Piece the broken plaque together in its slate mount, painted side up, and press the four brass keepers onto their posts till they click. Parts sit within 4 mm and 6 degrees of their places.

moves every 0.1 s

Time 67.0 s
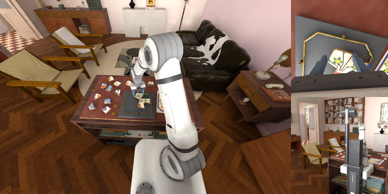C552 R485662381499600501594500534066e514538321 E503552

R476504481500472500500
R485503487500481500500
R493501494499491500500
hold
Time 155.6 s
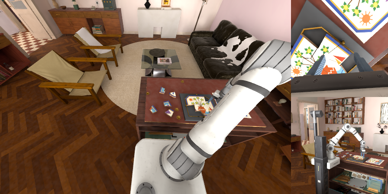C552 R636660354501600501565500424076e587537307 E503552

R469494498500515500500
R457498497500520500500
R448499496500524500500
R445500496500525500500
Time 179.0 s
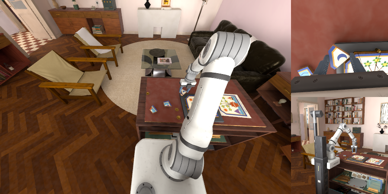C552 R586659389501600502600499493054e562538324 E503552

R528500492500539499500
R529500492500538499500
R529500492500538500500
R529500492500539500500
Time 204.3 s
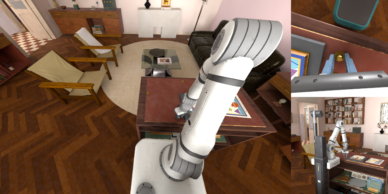C552 R567674336500600501405500467027e557527309 E503552

hold
hold
R500500500500500499473
hold
hold
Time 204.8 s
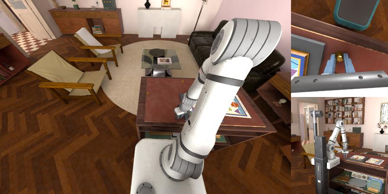C552 R567674336501600501406501467017e557527309 E503552

hold
hold
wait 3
R500495500
R500490499
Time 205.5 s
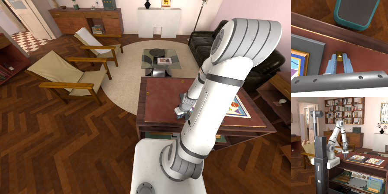C552 R567674336501600501406501467016e557527308 E503552

R500483499
R501478500
R507475500
R515476499
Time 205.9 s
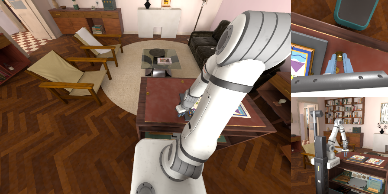C552 R568665336501600501406501467016e554522299 E503552

R528481499
R539487499
R547494498
R549500497
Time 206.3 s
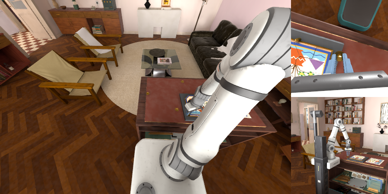C552 R583659336500600501406501467016e559521294 E503552

R550504498
R550505498
R548505498
R544505498
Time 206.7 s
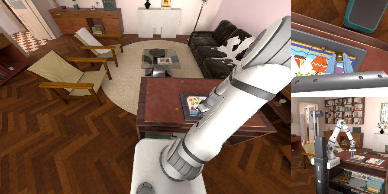C552 R604661334501600501406501467016e570524296 E503552

R534505498
R523503499
R511501500
hold
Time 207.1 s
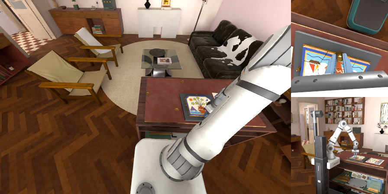C552 R614662334501600501405501467016e576527297 E503552

hold
hold
R499502500
R499503500
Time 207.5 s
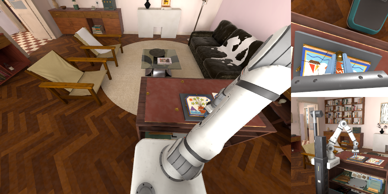C552 R614663334501600501406501467016e576527297 E503552

R500504500
R500504500
R500505500
R500505500
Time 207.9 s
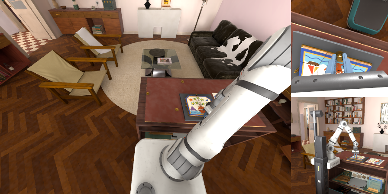C552 R614665334501600501406501467016e577528298 E503552

R500505500
R500505499
R500507500
R500507500
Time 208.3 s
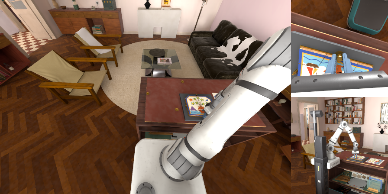C552 R614666334501600501406501467016e578529299 E503552

R500509500
R500511500
R500512500
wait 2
R500508500
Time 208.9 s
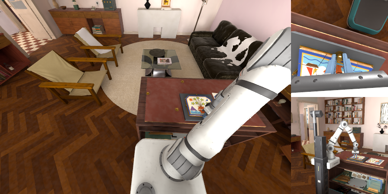C551 R615667334501600501406501467016e579529300 E503552

R500505500
R500501500
R500498500
hold
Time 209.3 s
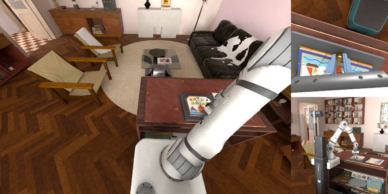C552 R614666334501600501406501467016e578529299 E503552

hold
R500498500500500500510
R500498500500500500508
hold
R500498500
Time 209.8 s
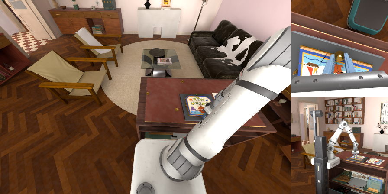C552 R614666334501600501406501467024e578529299 E503552

hold
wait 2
R500496500
R500492500
R500486500
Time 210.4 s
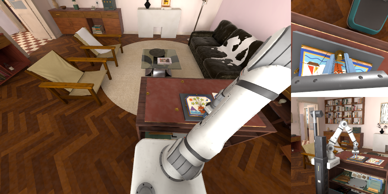C552 R614664334501600501406501467024e577528298 E503552

R499482500
R494483503
R487488506500500500503
R477495510500499500500
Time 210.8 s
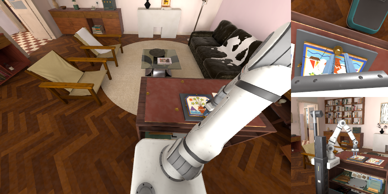C552 R612658335501600501406502467024e572525295 E503552

R468498513
R462500516500499500500
R460500518500498500500
R460502518500498501500
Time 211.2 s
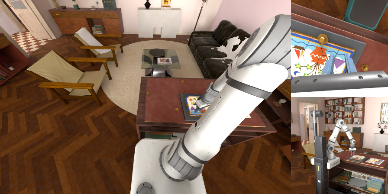C552 R597658341502600501406502465027e565523297 E503552

R460504518
R459508517500499501500
R459510517500498500500
R461511517
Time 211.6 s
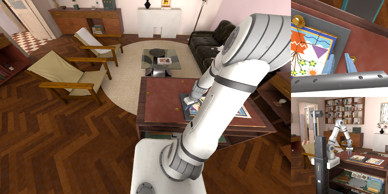C552 R580661349501600500407501463027e558524302 E503552

R465511516500499501500
R473509512500499501500
R483506508
R492503503
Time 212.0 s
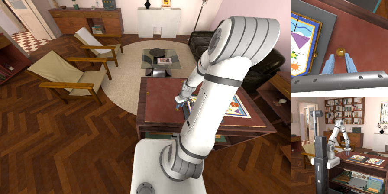C552 R568664354501600500407501462027e554526308 E503552

hold
hold
hold
R499503500
R499508500
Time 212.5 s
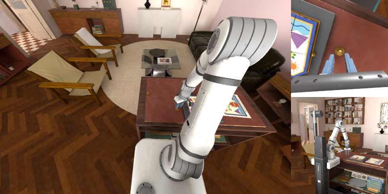C552 R567665355501600501407501462027e554526309 E503552

R500514500501499501500
R500516500
R500515499500500500500
R500513500
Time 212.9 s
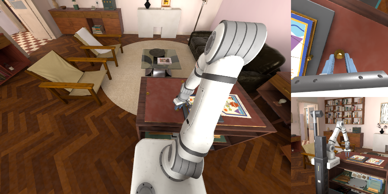C552 R567671354500600501408500461027e555530314 E503552

R500510500
R500506500
hold
hold
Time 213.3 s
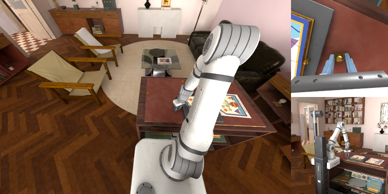C552 R567674354500600501408500462027e556531316 E503552

R500500500500500500473
hold
hold
hold
hold
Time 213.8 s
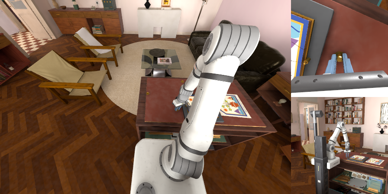C552 R567674354500600501408500462016e556531316 E503552

hold
hold
R500499500
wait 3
R500495500
R500490500
R500483500
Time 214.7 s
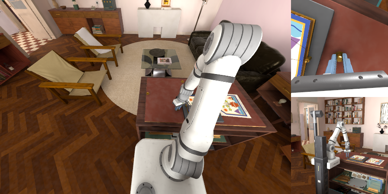C552 R567672355500600501408500462016e556530315 E503552

R501479500
R505476502
R511478503
R520484506
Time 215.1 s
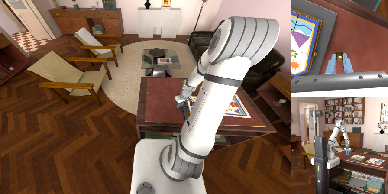C552 R569663355500600501408500461016e555526307 E503552

R528492508
R531499510
R530503509
R524504507
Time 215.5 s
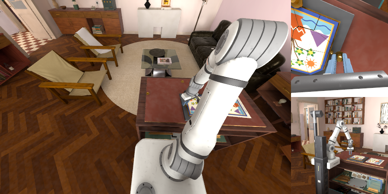C552 R581661359500600501408500462016e560527308 E503552

R516503504
R508501502
hold
hold
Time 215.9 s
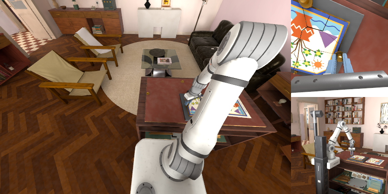C552 R586662360500600501408501461016e563529310 E503552

hold
R500501500
R501503500
R501505500
R500505500
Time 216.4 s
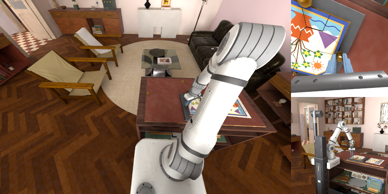C552 R586664360500600501408500462016e563529311 E503552

R500504500
R500504500
R500505500
R500505500
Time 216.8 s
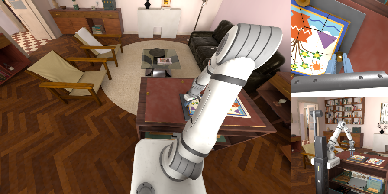C552 R586666360500600501408501462016e564530312 E503552

R500507500
R500507500
R501508500
R501511500
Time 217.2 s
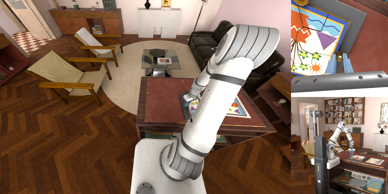C551 R586667360500600501408501462016e564531313 E503552

hold
hold
R501508500
R501504500
R501501500
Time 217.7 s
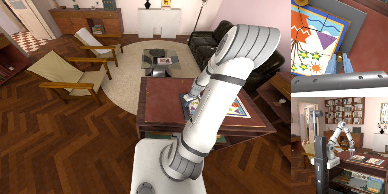C552 R586667360500600501408501462016e564531313 E503552

R501498500
R501497500
hold
hold
R501497500500500500510
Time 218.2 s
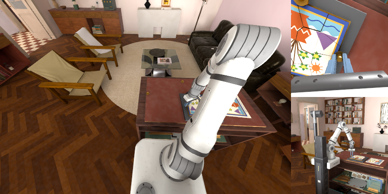C552 R586667360500600501408501462016e564531312 E503552

R501497500500500500508
hold
hold
hold
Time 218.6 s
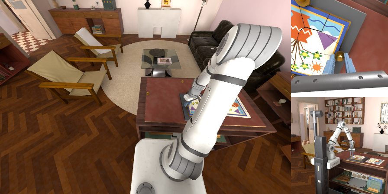C552 R586666360500600501408501462024e564530312 E503552

hold
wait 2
R500497500
R500492500
R500485500
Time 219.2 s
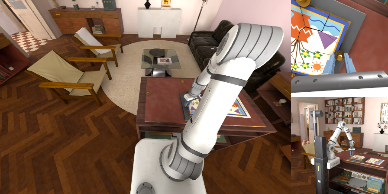C552 R586664360500600501408501462024e563530311 E503552

R499481501
R493484504500499500500
R484489508500498500503
R472494513500496500500
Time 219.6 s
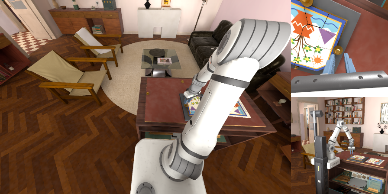C552 R583658362500600501408501460024e560527308 E503552

R461498518500494500500
R454500522500493500500
R451501524500493500500
R450500524500493501500
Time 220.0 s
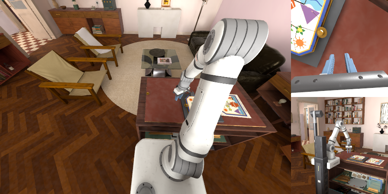C552 R565658370501600501412501452027e552528312 E503552

R450500524500493501500
R450500525500493500500
R449500525500493500500
R449502524500493501500
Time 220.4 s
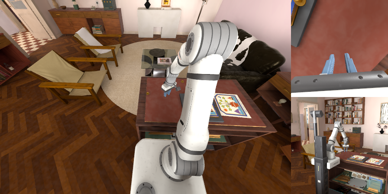C552 R544658381501600501418501443027e542531317 E503552

R450504524501493501500
R450507524501493500500
R450510524500493500500
R452512523500493501500
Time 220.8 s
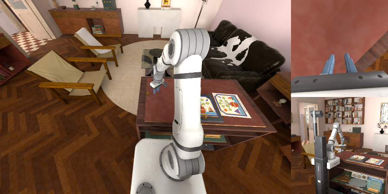C552 R522660391501600501424501435027e531537325 E503552

R457511521500494501500
R467508516500495501500
R478506511500497500500
R490503505501498500500
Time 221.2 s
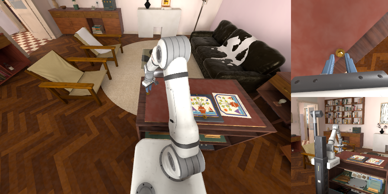C552 R508664398500600500429500430027e524543331 E503552

hold
R500499500
hold
hold
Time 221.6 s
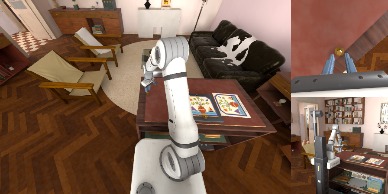C552 R507664398500600501429501429027e523543331 E503552

R500503500
R501508500
R500513500
R500516500
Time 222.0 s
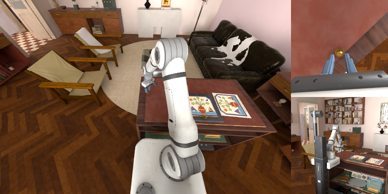C552 R507667399500600501429501429027e523545332 E503552

R500516499
R500513499
R500509500
R500505500
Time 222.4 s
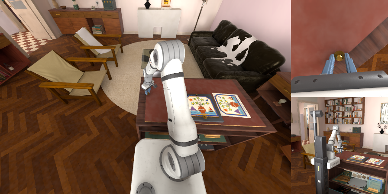C552 R507673398500600501429501429027e522548335 E503552

R500502500
hold
R500500500499500501473
hold
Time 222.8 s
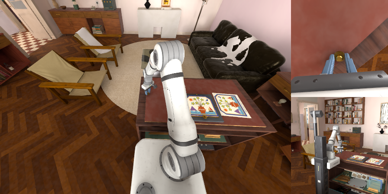C552 R507674399500600501429500429026e523548335 E503552

R501500500500500500500
hold
hold
hold
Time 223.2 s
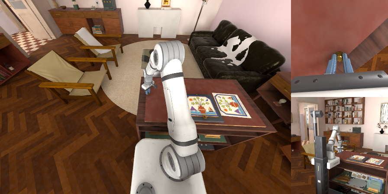C552 R507674399500600501429500429016e523548335 E503552

R500495500
R500490500
R500483500
R501478499
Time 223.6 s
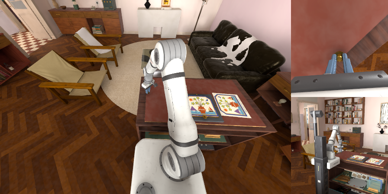C552 R507669399500600501429500429016e523546334 E503552

R507476497
R516476495
R530481491
R541486488
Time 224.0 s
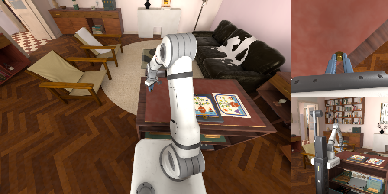C552 R516660396499600501429500429016e528540328 E503552

R548493485
R551497484
R553500484
R553500485
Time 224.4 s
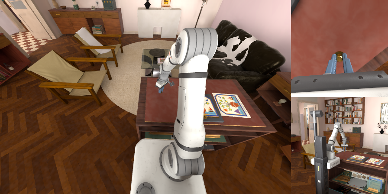C552 R538659389499600501429500429016e538535324 E503552

R553500484
R552499484
R552499484
R553500484
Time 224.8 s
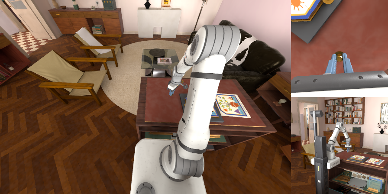C552 R560659383499600501429500429016e548533320 E503552

R553500484
R552500484
R552499484
R552500485
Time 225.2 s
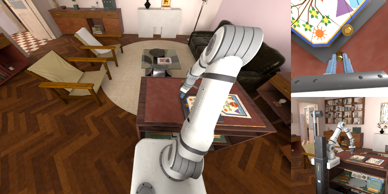C552 R582659376500600501429500429016e559532317 E503552

R553500485
R553500484
R552499484
R552499485
